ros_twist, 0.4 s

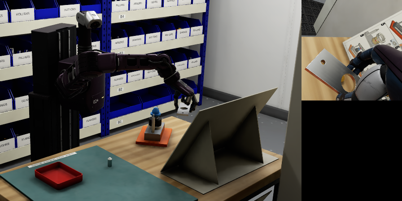R 582 -153 135, -1 0 -100, 97 25 -1, 39, tips 12 13 104, 20 64 105, 5 64 105, -8 34 48, -18 34 43. Base. Camera 1176 -1876 759, -37 87 -31, 91 40 4

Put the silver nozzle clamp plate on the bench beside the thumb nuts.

twist: {linear: {x: 0.142, y: 0.037, z: -0.160}, angular: {x: 0.00, y: 0.00, z: 0.00}}
gripper: {position: 0.024}
thumb: {thumb_x: 0.000, thumb_y: 0.000, thumb_z: 0.000}
index: {index_x: 0.000, index_y: 0.000, index_z: 0.000}
middle: {middle_x: 0.000, middle_y: 0.000, middle_z: 0.000}
ring: {ring_x: 0.000, ring_y: 0.002, ring_z: -0.002}
little: {little_x: -0.001, little_y: 0.002, little_z: 0.000}
cmd_vel: {linear: {x: 0.000, y: 0.000}, angular: {z: 0.000}}
